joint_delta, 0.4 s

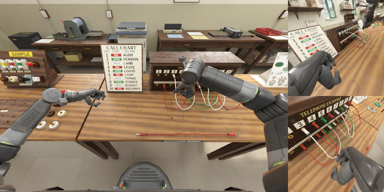R joints 78 46 -73 110 62 -102 139, 489 -203 194, 18 40 -90, 27 -90 -35, 7, tips 18 31 106, 18 63 108, 6 44 74, -10 40 66, -22 39 60. L joints 20 58 -16 100 105 -55 -24, 455 256 156, 1 -52 -85, -77 54 -34, 7, tips 18 -31 106, 18 -63 108, 7 -43 74, -10 -40 66, -22 -39 59. Torso joints 320. Base. Head 0 46. Camera 83 0 611, 68 0 -73, 0 -100 0

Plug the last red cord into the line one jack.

R401554429705302682383500t500500499i500500500m500500500r500500500l500500500 L487511529460539470450499t500500500i500500500m500500500r500500500l501500500
